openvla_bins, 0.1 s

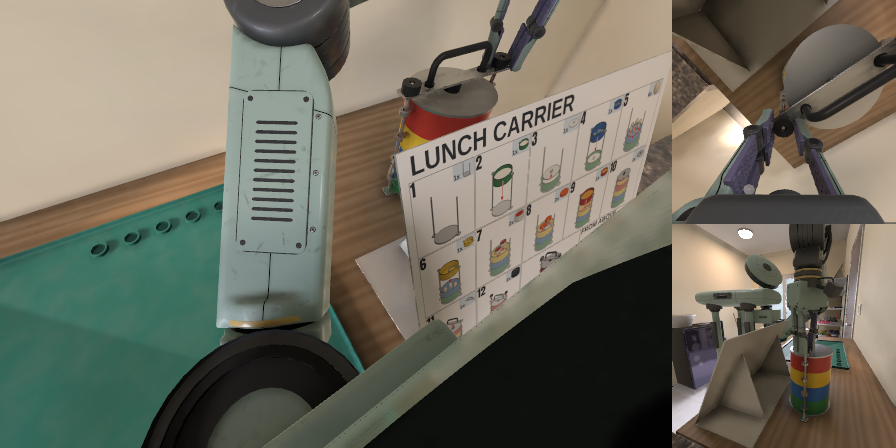R 250 -257 430, 0 58 82, -98 -14 10, 25. Base. Head -33 55. Camera 436, 0 -58 -82

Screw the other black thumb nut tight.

128 127 128 128 152 163 36 128 128 128 128 128
